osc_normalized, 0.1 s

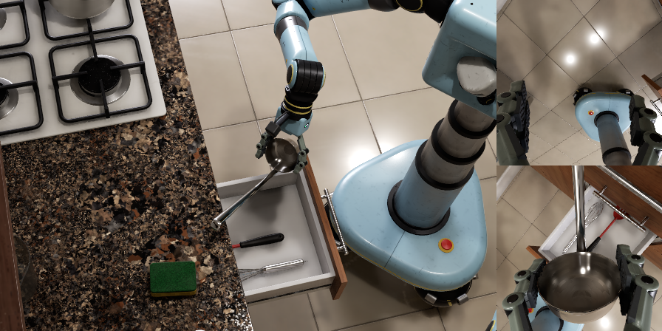R 421 -331 427, 47 9 -88, -5 -99 -13, 79. L 615 241 401, 0 0 -100, 0 -100 0, 104. Camera 1255 -41 2103, -42 -18 -89, -51 86 6

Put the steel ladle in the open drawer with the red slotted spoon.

[-0.068, 0.077, -0.107, 0.034, 0.018, 0.050, -0.34, 0.000, 0.000, 0.000, 0.000, 0.000, 0.000, -1.00]
